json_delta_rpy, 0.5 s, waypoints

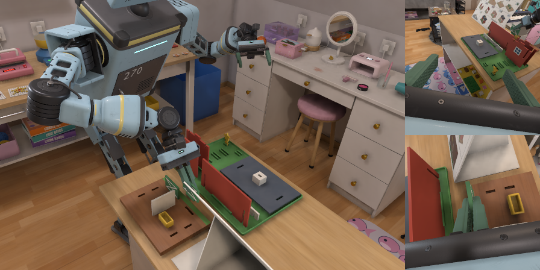R 607 -297 878, 62 -17 -76, -27 -96 -1, 5. L 443 320 1023, 65 -69 -31, -75 -66 -9, 110. Base. Camera 1041 -848 1551, -48 66 -57, 79 61 4

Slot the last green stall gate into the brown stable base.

{"right": {"position": {"x": -2.8, "y": -4.0, "z": -41.4}, "rotation": {"roll": 0.0, "pitch": 0.0, "yaw": 0.4}, "grip": 0.00}, "left": {"position": {"x": 0.5, "y": 0.3, "z": -0.7}}, "base": {"forward": -0.1, "left": 0.0, "turn_left": 0.0}}
